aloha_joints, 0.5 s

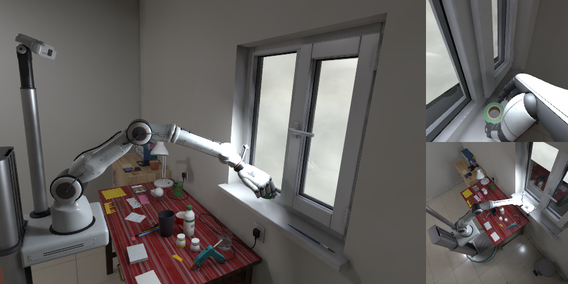R joints 15 45 65 -52 36 97, 900 -282 340, 56 10 -82, 18 -98 1, 35, tips 21 26 177, 21 102 178, 9 64 89, -14 60 80, -31 60 72. Torso joints 586. Camera 68 -1092 831, 51 83 -21, 85 -52 5
[0.268, 0.785, 1.140, -0.909, 0.622, 1.692, 0.26, 0.021, 0.026, 0.177, 0.021, 0.102, 0.178, 0.009, 0.064, 0.089, -0.014, 0.060, 0.080, -0.031, 0.060, 0.072, 0.586]

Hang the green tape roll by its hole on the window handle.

[0.389, 0.750, 1.110, -0.623, 0.468, 1.268, 0.15, 0.022, 0.042, 0.174, 0.023, 0.088, 0.176, 0.009, 0.064, 0.089, -0.015, 0.061, 0.080, -0.031, 0.060, 0.072, 0.586]
